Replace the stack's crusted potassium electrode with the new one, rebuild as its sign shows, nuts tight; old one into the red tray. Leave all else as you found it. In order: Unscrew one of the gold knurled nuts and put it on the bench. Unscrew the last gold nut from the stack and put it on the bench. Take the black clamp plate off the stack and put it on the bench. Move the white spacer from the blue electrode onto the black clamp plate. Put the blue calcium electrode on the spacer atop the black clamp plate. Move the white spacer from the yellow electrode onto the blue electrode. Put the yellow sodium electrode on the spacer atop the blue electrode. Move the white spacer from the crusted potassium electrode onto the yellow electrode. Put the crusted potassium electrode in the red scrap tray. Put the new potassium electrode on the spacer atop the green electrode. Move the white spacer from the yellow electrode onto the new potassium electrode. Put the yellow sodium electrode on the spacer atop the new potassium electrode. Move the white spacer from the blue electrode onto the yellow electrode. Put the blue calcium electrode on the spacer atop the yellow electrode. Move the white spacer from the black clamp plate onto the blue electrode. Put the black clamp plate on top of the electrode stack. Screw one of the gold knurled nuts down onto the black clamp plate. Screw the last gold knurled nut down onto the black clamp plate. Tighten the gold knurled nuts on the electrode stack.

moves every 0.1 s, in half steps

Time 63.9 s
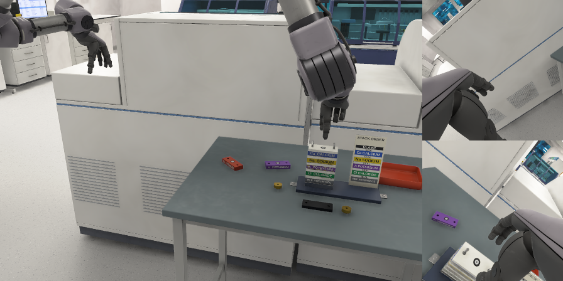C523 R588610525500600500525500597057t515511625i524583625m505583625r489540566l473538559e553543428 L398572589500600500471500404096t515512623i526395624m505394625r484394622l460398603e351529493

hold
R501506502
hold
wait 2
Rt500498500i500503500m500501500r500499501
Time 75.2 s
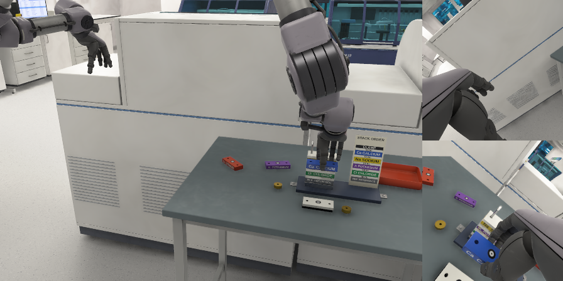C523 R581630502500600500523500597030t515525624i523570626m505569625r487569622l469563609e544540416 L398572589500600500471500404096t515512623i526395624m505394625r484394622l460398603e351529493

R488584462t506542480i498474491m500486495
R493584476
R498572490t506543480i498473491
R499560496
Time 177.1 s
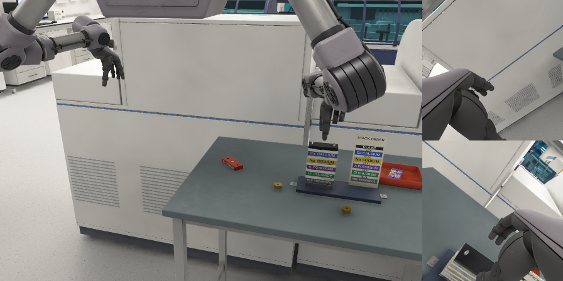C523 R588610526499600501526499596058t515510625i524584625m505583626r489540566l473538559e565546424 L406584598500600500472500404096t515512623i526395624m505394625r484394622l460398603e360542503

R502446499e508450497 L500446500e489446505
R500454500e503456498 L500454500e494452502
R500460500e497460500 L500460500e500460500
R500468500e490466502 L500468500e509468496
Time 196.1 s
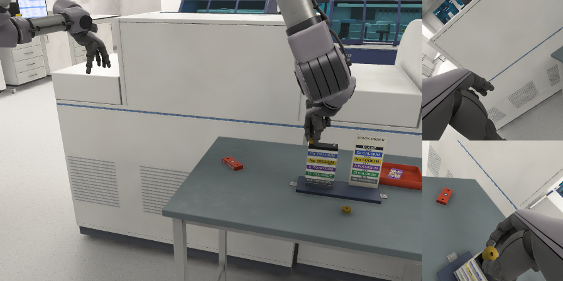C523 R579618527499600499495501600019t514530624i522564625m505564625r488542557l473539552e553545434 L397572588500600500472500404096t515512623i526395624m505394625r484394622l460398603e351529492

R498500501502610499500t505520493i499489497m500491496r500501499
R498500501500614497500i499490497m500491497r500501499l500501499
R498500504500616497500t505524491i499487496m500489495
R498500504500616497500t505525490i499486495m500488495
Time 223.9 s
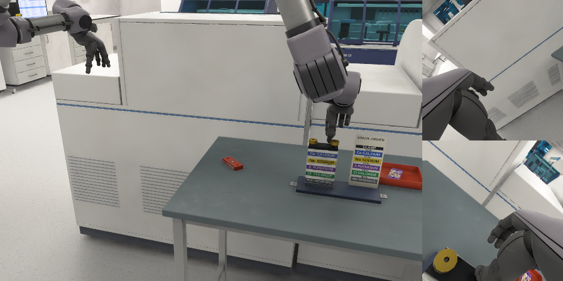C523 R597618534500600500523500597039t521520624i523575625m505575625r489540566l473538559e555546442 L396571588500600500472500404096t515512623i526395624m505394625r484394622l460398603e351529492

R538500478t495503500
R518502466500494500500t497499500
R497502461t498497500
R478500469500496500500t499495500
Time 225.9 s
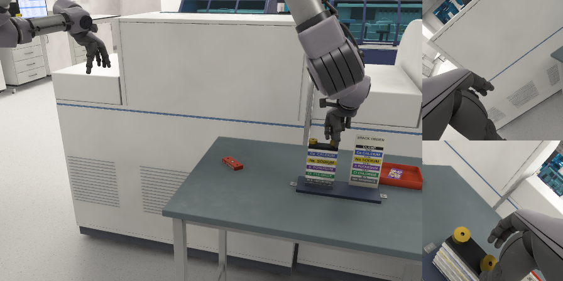C523 R594618527500600500506500600047t512513624i523575625m505575625r489540566l473538559e558543435 L397572587500600500472500404096t515512623i526395624m505394625r484394622l460398603e351529492

R492498545500496500500t505506500
R515496543500494500500t503508500
R532498531502494499500t499510500
R546496509502494499500t496508499
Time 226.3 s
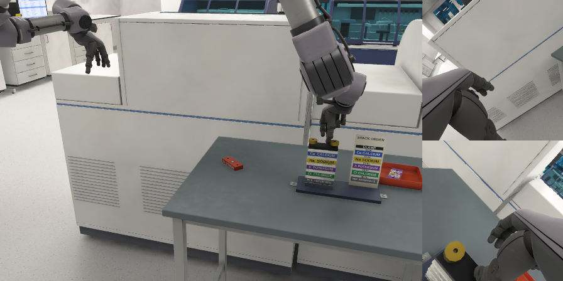C523 R594618534500600500502500600041t522519625i523575625m505575625r489540566l473538559e558545442 L396571588500600500472500404096t515512623i526395624m505394625r484394622l460398603e351529492

R544498486t494504499
R527500469499494498500t494499500
R505502462500494500500t497497500
R484500467500494500500t498496500
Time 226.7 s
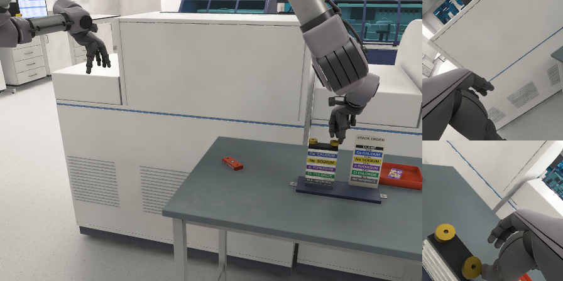C523 R600618529500600500499500600036t514524624i523575625m505575625r489540566l473538559e564541440 L397572588500600500472500404096t515512623i526395624m505394625r484394622l460398603e351529492

R469500473500496500500t500495500
R457502494500496500500t502495501
R455502512501496502500t505497501
R470500533501496502500t506501501
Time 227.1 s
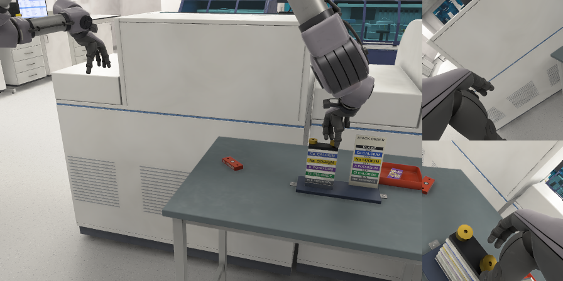C523 R593618526501600500495500600047t512513625i523575625m505575625r489540566l473538559e561541435 L397572587500600500472500404096t515512623i526395624m505394625r484394622l460398603e351529492

R487500544501496502500t505506500
R511498544500496500500t503509500
R530496535502494499500t499511499
R544496513t496509499
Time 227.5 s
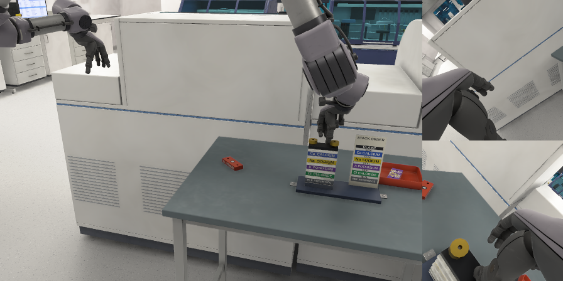C523 R593618534500600500492500600041t522519625i523575625m505575625r489540566l473538559e560544443 L396571588500600500472500404096t515512623i526395624m505394625r484394622l460398603e351529492

R546498492499494498500t493504499
R529502472500494500500t495500500
R511500463500494500500t496497500
R488500465500496500500t499496500
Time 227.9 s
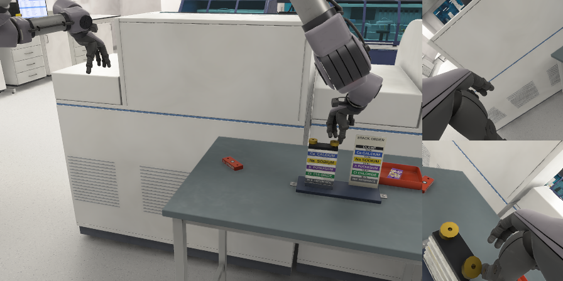C523 R600618529500600500488500599036t514524624i523575625m505575625r489540566l473538559e565540441 L397572588500600500472500404096t515512623i526395624m505394625r484394622l460398603e351529492

R472500471500494500500t501495500
R475502478500482500500t503496501
R487502482498466501500t505498501
R499500484498436501500
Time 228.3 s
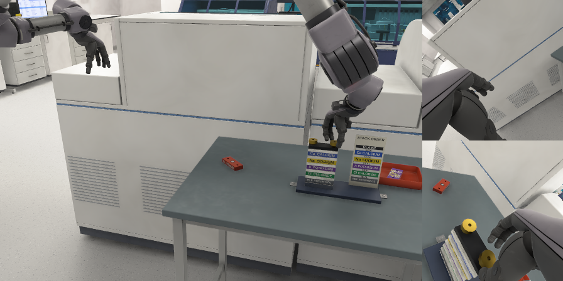C523 R595618524501600500475501597042t515518624i523575625m505575625r489540566l473538559e567538437 L396572588500600500472500404096t515512623i526395624m505394625r484394622l460398603e351529492

R501498484500408500500t501501500
R501498492500392500500t500501500
R502498499500384503500
R502498503500380503500
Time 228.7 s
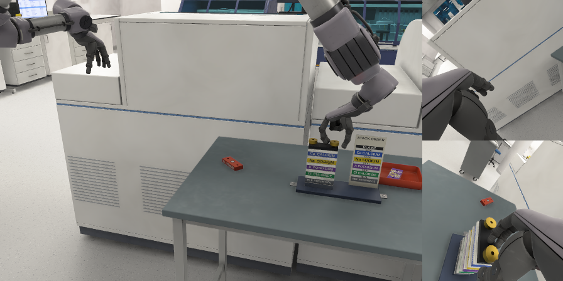C523 R596618522501600500417501556041t516518625i523575625m505575625r489540566l473538559e572538452 L397572588500600500472500404096t515512623i526395624m505394625r484394622l460398603e351529492

R501498504498380501500
R498500501497382500500
R500498503496386501500
R500498503496404501500
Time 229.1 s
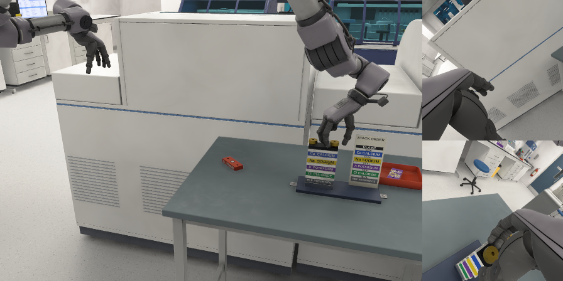C523 R596618522500600502403501475041t516518625i523575625m505575625r489540566l473538559e567538480 L397572588500600500472500404096t515512623i526395624m505394625r484394622l460398603e351529492

R500498503497432500500
R499498498496464498500
R500498500
R501500502499498498500
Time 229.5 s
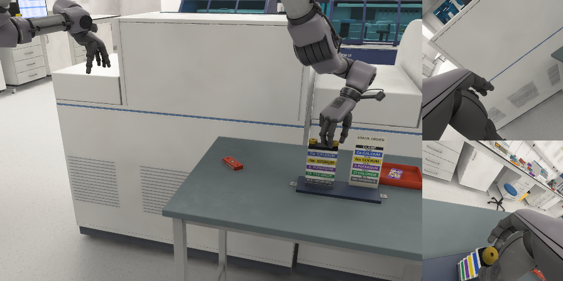C523 R596618522500600500416500446041t516518625i523575625m505575625r489540566l473538559e563538488 L397572588500600500472500404096t515512623i526395624m505394625r484394622l460398603e351529492

hold
hold
R498500501t499502500m500499500
Rt499505500i500496500m500495500
Rt500509500i499493500m500492500
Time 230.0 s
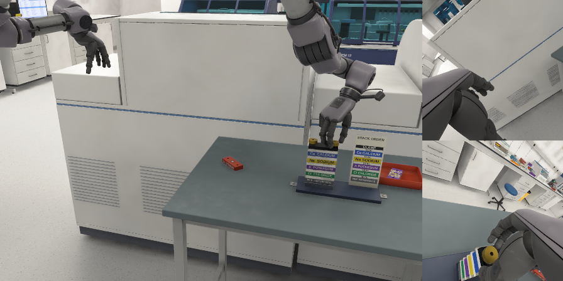C523 R596618522500600500416500446038t515520624i523574625m505573625r489540566l473538559e563538488 L397572588500600500472500404096t515512623i526395624m505394625r484394622l460398603e351529492

Rt500510500i499490500m500490500
R499500498498504501500t500504500i500496500m500495500
R499500498498514501500t500504500i500496500m500496500
R500500500500542500500t501510497i500497499m500496498
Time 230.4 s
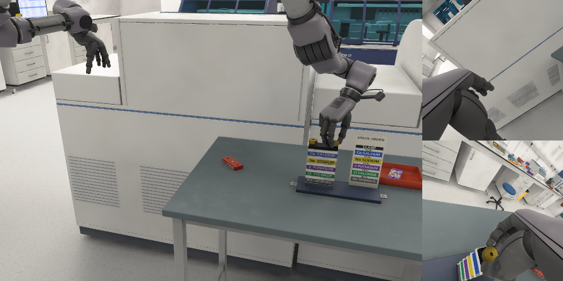C523 R596618522500600499413500450023t515527625i522566625m505565625r489540566l473538559e564538488 L397572588500600500472500404096t515512623i526395624m505394625r484394622l460398603e351529492

R499500498502570499500t503530488i499486496m500486494r500500498l500500498
R499500498502594499500t506544476i498478491m500478488r500500497
R499500498500610500500r500500497l500500497
R497500500501618502500t506540480i498480493m500478490r500500497
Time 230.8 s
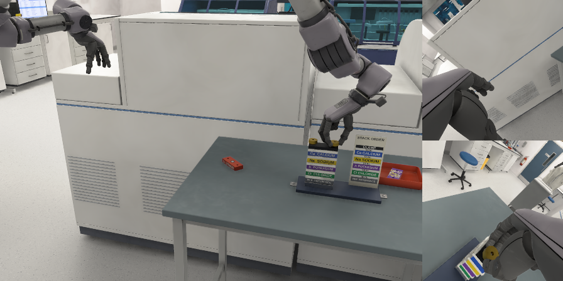C523 R596618522501600499401501511017t514532624i522564624m505565625r489540563l473538557e570539470 L397572588500600500472500404096t515512623i526395624m505394625r484394622l460398603e351529492

R496500501503618500500t506536483i499482494m500479491r500500497l500500498
R497500502503618500500t506531486i499485495m500483493r500500497l500500498
R498500501503618500500t505526490i499489496m500486494r500500497l500500498
R498500501504610499500t504518494i499493498m500490496r500501497l500501498
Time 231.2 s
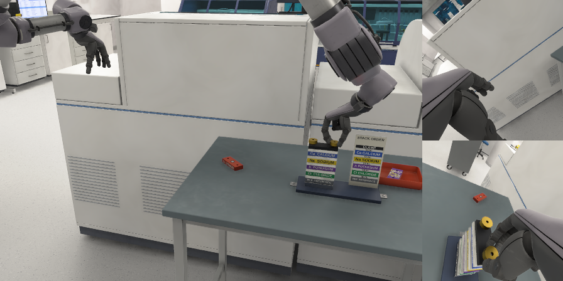C523 R595618522500600498441502581018t514531624i522564625m505565625r489541559l473538554e571537444 L397572588500600500472500404096t515512623i526395624m505394625r484394622l460398603e351529492

R497500502503604498500t503513496i500495498m500492497r500501497l500501498
R497500502502600499500t503510497i500496499m500493498l500501498
R500500503502596499500t503511497m500492497r500501499l500501498
R500500503503596498500t503519494i499492498m500489496
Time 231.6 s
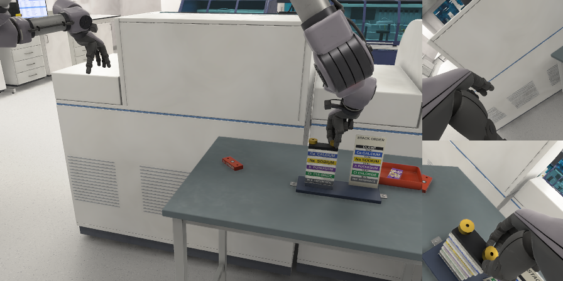C523 R595618522499600498509502600020t515530624i522564625m505565625r488542556l472539552e560540432 L397572588500600500472500404096t515512623i526395624m505394625r484394622l460398603e351529492

R500500503503600498500t504526490i499488496m500486494l500501499
R500500503500604497500t504528489i499487496m500485494
R500500503500608497500i499488496r500501499
R500500503500616497500t505527490
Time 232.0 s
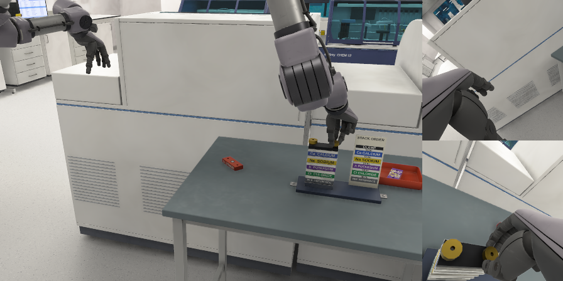C523 R595618523499600500573501569018t514530624i522563625m505564625r488543556l472540551e543549435 L396572588500600500472500404096t515512623i526395624m505394625r484394622l460398603e351529492

R501500502499620498500i499489497
R501500502499620498500t506524491i499490497m500486494
R501500502499622498500t505522492i499491497m500487494
R503500500499618498500t505520494i499493498m500489496
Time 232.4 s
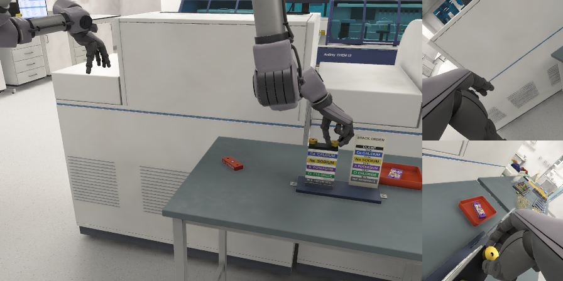C523 R595618523499600501599501490019t514530624i522563625m505564625r488543555l472540551e534554453 L396572588500600500472500404096t515512623i526395624m505394625r484394622l460398603e351529492

R501500502497600500500t505519494
R500500500497576500500t505519494i500494498m500490496
R500500500497546500500t506518495
R500500500497520500500
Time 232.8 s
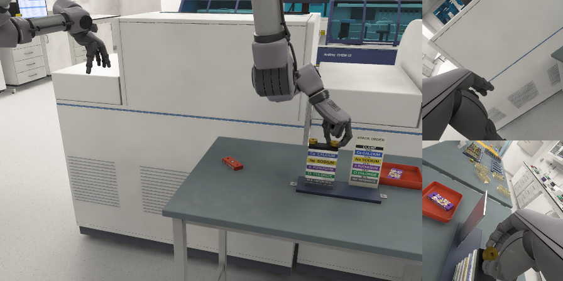C523 R596618523500600500579500438019t513530624i522563625m505565625r488543555l472540551e536553469 L397572588500600500472500404096t515512623i526395624m505394625r484394622l460398603e351529492

Rt506520494i499493498m500488495
hold
Rt505517495i499494498m500490496
Rt502507498i500497499m500496498
Rt500499500i500501500m500501500
hold
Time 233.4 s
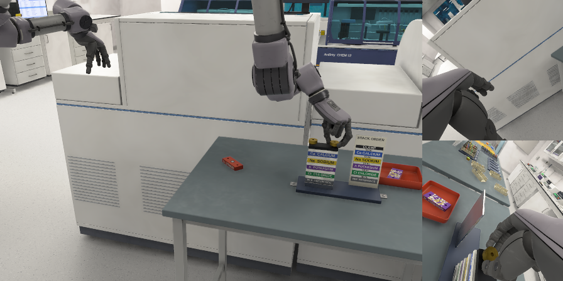C523 R596618523500600500578500437021t514529624i522564625m505566625r488543555l472540551e536553470 L397572588500600500472500404096t515512623i526395624m505394625r484394622l460398603e351529492

Rt500499500i500501500
Ri500501500m500501500
Rt500498500i500502500m500502500
R500494500500490500500t501493500i501507500m500506500r500499502l500499502
R500488500500476500500t501490500i501510500m500508500r500498506l500499504
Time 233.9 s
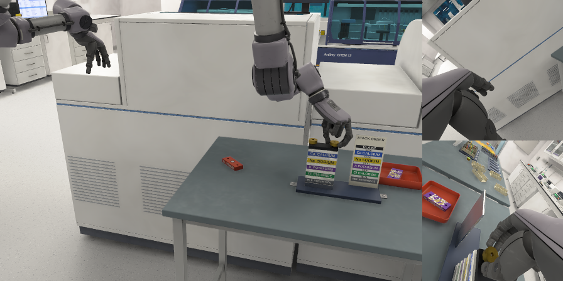C523 R596618523500600500579500439028t514525624i522568625m505569625r488543556l472540551e536553469 L397572588500600500472500404096t515512623i526395624m505394625r484394622l460398603e351529492

R497476500500452500500i501509500m500507500r500497506l500499504
R496468501500428500500i500504501r500498506l500499505
R482470503500412500500r500499505l500499504
R467482509501404502500l500499504
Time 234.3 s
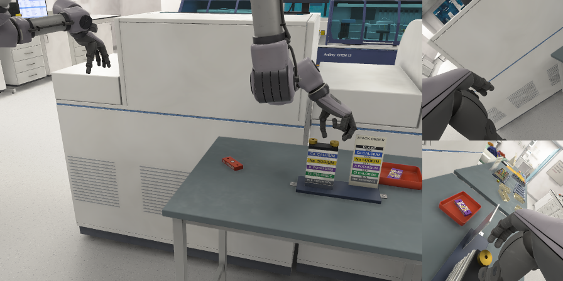C523 R594612523500600499598500482043t515517624i523576626m505576625r489540564l473538557e533554455 L397572588500600500472500404096t515512623i526395624m505394625r484394622l460398603e351529492

R450492513501400502500
R444498515500398500500r500500501
R444504515501398502500
R450510513501398502500
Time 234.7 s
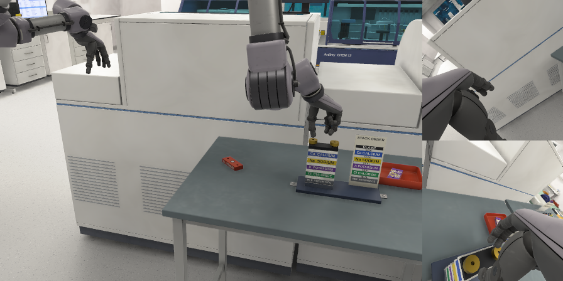C523 R584612526500600498586501551044t515517624i523576626m505576625r489540566l473538560e529553440 L396572588500600500472500404096t515512623i526395624m505394625r484394622l460398603e351529492

R467520509503402500500
R483532504504406502500
R496532501502428503500
R500522500501454502500
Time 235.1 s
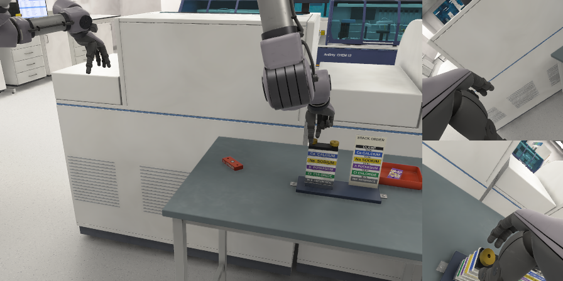C523 R579617527501600500538500592044t515517624i523576626m505576625r489540566l473538560e538549433 L397572588500600500472500404096t515512623i526395624m505394625r484394622l460398603e351529492

R498514501501476502500
hold
hold
hold
Rt500503500i500495500m500497500
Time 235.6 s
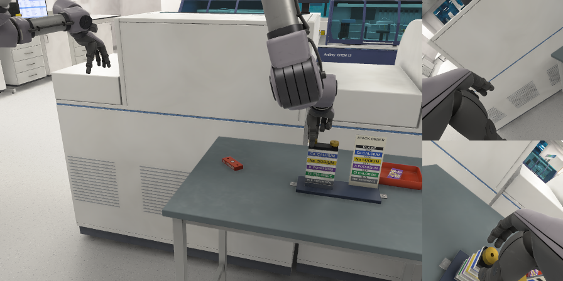C523 R579618527500600500528500596044t515517624i523576626m505576625r489540566l473538560e540549433 L397572588500600500472500404096t515512623i526395624m505394625r484394622l460398603e351529492

R502500499t500506500i499492500m500493500
R502500499498500501500t500509500i499490499m500491500
Rt500511500m500490500
R500500500500504500500t500509500i499494500m500494500
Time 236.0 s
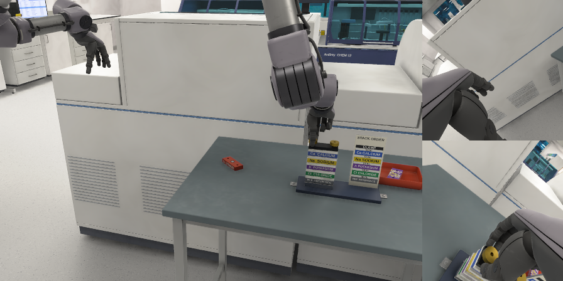C523 R579618527500600500528500596025t515526624i522566625m505566626r489540566l473538560e541549433 L397572588500600500472500404096t515512623i526395624m505394625r484394622l460398603e351529492

R500500500500514500500t500503500m500496500
R500500500500542500500t502519494i499491497m500491496r500500499l500500499
R500502500500570500500t505537483i499482492m500482491r500500497l500500497
R500502503500598500500t506541479i498480491m500481489
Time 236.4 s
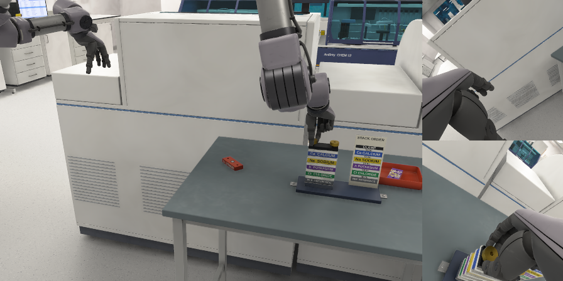C523 R579618527499600500554501584019t513530624i522563625m505564625r489540565l473538558e534551435 L396572588500600500472500404096t515512623i526395624m505394625r484394622l460398603e351529492

R502500503499608498500t507535483i499482493m500482491r500500497l500500498
R504498499498598497500t507532485i499485494r500500497l500500498
R507498495498572497500t510531486i499489496l500500498
R505498494499542498500t513528488i499492497m500481492r500500497l500500498
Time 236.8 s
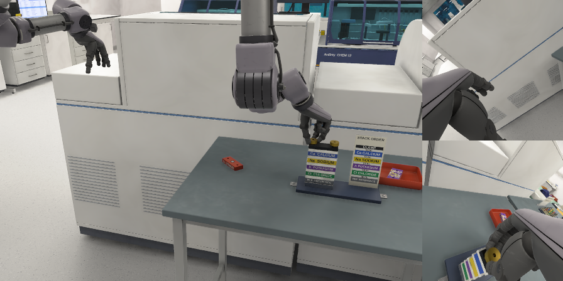C523 R579619529500600500594500534017t507531623i522559624m505566625r489540561l473538555e522554447 L396571588500600500472500404096t515512623i526395624m505394625r484394622l460398603e351529492

Rt515526491i499493498m500483493l500501498
Rt516523492i500495499m500484494r500501497l500501498
R506500491t516522492l500501498
Rt503514496i500497499m500488496
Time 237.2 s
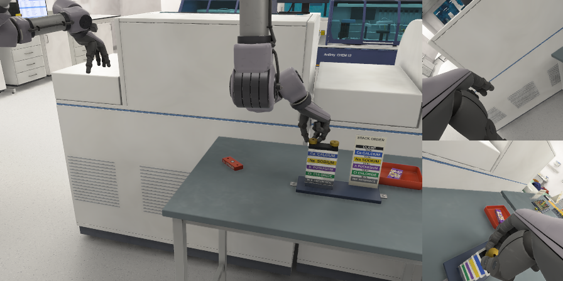C523 R579618529500600501596500528014t519533623i522559624m505566626r488541558l473539553e522555448 L396571588500600500472500404096t515512623i526395624m505394625r484394622l460398603e351529492

Rt496503499i500499499m500496498r500499501l500500501
Rt490495501i500501500m500501500
Rt493494501i500502500m500502500
Rt493495501i500502500
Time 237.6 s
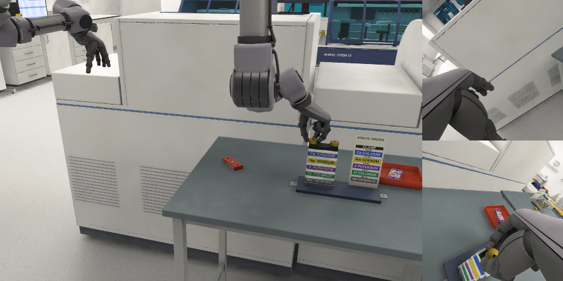C523 R579618529500600501596500527019t517530624i522560624m505567626r489540558l473539554e522555448 L396571588500600500472500404096t515512623i526395624m505394625r484394622l460398603e351529492

Rt496499500i500501500m500501500
R501500494t496498500i500501500m500503500
R500488497498490501500t497494499i501506500m500506500r500500503l500499502
R504476495498478501500t499490500i501512501m500509500r500500505l500499504
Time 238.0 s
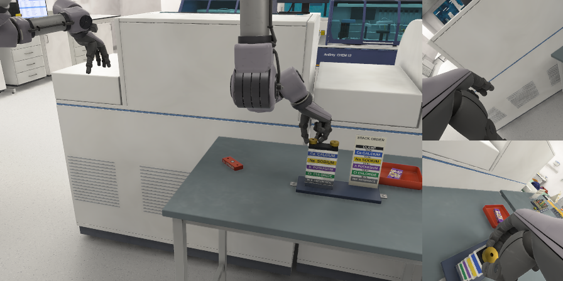C523 R580617528500600500596500529027t513525624i522565625m505571626r489540559l473538554e522554447 L397572588500600500472500404096t515512623i526395624m505394625r484394622l460398603e351529492

R514468495500464500500t501490500i501513500r500500505l500499504
R528466490500452500500t502495501i501507501r500500504l500500503
R555476484500440500500i500502500m500500499l500500502
R572494477501436502500r500500502
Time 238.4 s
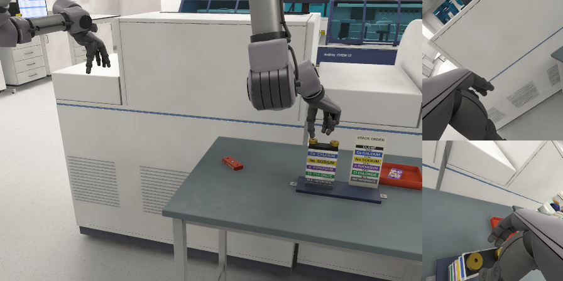C523 R585611526500600499581500559045t514517624i523577625m505577626r489540565l473538559e533552437 L396572588500600500472500404096t515512623i526395624m505394625r484394622l460398603e351529492

R564514480501440502500t501501500m500499500
R541528486501446502500
R520534493500458500500
R509530496502470499500
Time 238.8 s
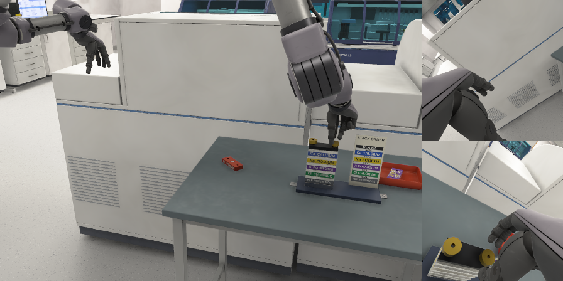C523 R595616522500600499552501585044t515517624i523576625m505576625r489540566l473538559e549545431 L397572588500600500472500404096t515512623i526395624m505394625r484394622l460398603e351529492

R500518500
R500506500500496500500
hold
R500500500
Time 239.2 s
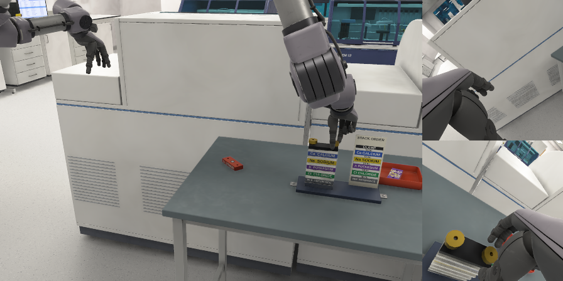C523 R595618522500600500547500588044t515517624i523576625m505576625r489540566l473538559e550545431 L397572588500600500472500404096t515512623i526395624m505394625r484394622l460398603e351529492

Rt500502500i500499500m500498500
Rt500505500i500495500m500494500
Rt500508500i499492500m500491500
R498500501t500510500i499490500m500490500
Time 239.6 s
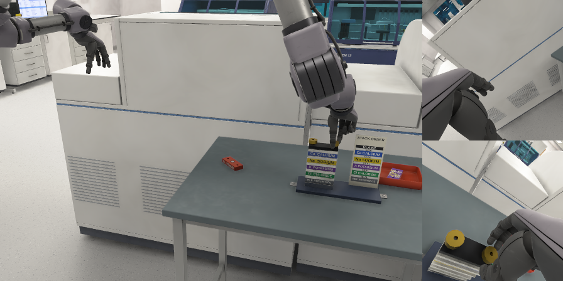C523 R595618522500600500547500588031t515524624i523570625m505569626r489540566l473538559e550545431 L397572588500600500472500404096t515512623i526395624m505394625r484394622l460398603e351529492

Rt500510500m500494500
R500500500500504500500t500504500i500495500m500495500
R500500500500512500500t500500499i500499500m500498499
R500502500500540500500t502520493i499491497m500489495r500501498l500500499
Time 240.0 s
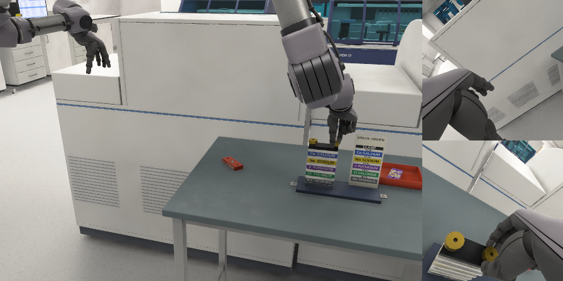C523 R595618523500600500552500585022t515528624i522565625m505565626r489540566l473538559e549546432 L397572588500600500472500404096t515512623i526395624m505394625r484394622l460398603e351529492

R500502500500572500500t505538482i499482493m500481490r500500497l500500497
R500500500500600500500t506544477i498478491m500477488r500500497
R503500500500610500500r500500497l500500498
R503500500499598498500t509541478r500500497l500500498
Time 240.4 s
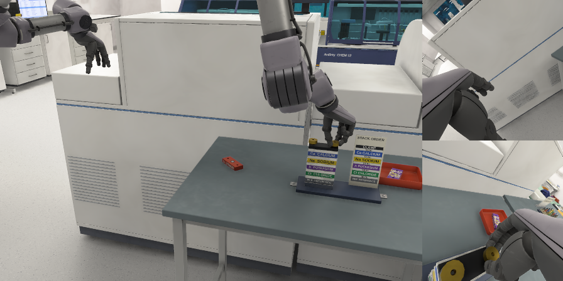C523 R595619523499600500595501532017t510531623i522562624m505565625r489540562l473538556e538551441 L396571588500600500472500404096t515512623i526395624m505394625r484394622l460398603e351529492

R503498498499572498500t511538481i499482493m500478489r500500497l500500498
R502498496499540498500t511533485i499485495m500482492r500500497l500500498
Rt511528489i499488496m500484494r500501497l500501498
Rt509524492i499490497m500487495l500501498
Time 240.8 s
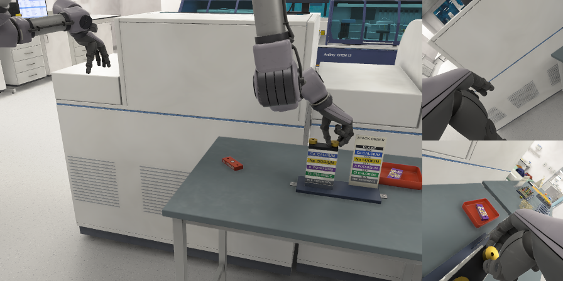C523 R595618523500600500600500508018t513530624i522563625m505564625r488541558l473538553e534554449 L396572588500600500472500404096t515512623i526395624m505394625r484394622l460398603e351529492

Rt508520493i499491497m500488495r500501498l500501498
R502500499500502500500t506516495i499493498m500491496r500501498l500501498
R502500499500510500500t505515496i499494498r500501499
R502500499500524500500t505518494i499492497m500489495r500502499l500501499
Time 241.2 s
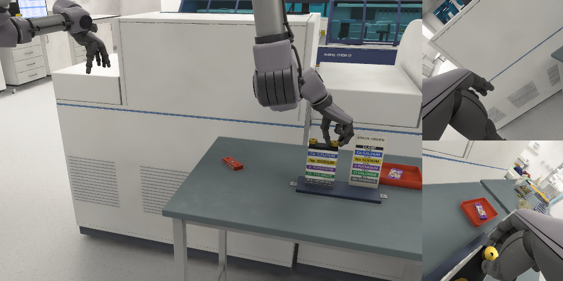C523 R596618523500600500600500503019t515529624i522563625m505564625r488542556l472539551e534554449 L396572588500600500472500404096t515512623i526395624m505394625r484394622l460398603e351529492

R502500499500562500500t505524491i499489496m500487494
R502500499498596501500t506529489i499487496m500485494
R501500502498598501500t507533486i499484494m500485493
R502498503500578500500i499483494m500487494
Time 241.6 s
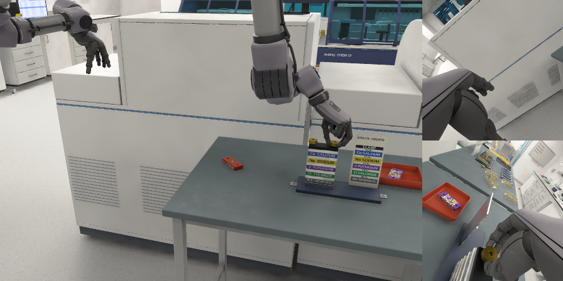C523 R596619522500600500584500446017t509530623i522563625m505562624r488543555l472540551e535554464 L397572588500600500472500404096t515512623i526395624m505394625r484394622l460398603e351529492

R501498502500546500500t512532487i499485495
Rt514530488i499487496m500487495
R502498503500504500500t515527490i499488496m500490496
Rt515523492i499489496m500493497
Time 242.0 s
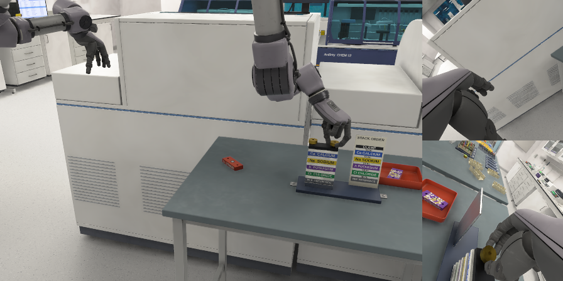C523 R595619522500600499576500435016t511531624i522565625m505558623r488543555l472540551e536553469 L396572587500600500472500404096t515512623i526395624m505394625r484394622l460398603e351529492

Rt511516495i499492497m500496498
R509498509t501505499i500496499m500501501
Rt496499500i500499500m500503501
R509498509502498499500t497499500i500499500m500503501
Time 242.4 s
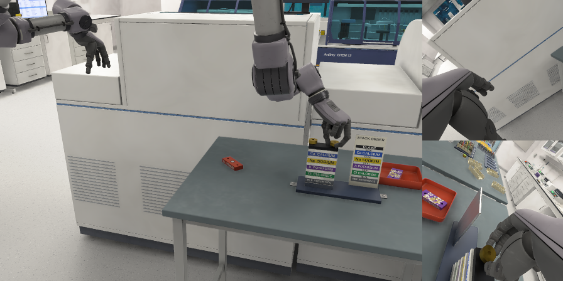C523 R595619522500600499576500435019t509529624i522566625m505560624r488543555l472540551e536553469 L396572587500600500472500404096t515512623i526395624m505394625r484394622l460398603e351529492

R506498508502490499500t499499500i500499500m500503501
R502500506502462499500i500501500m500502500
R502500506501432502500t501498500i500503500m500504500
R500500503501414502500t503493500i501506500m500507500r500499503l500499502
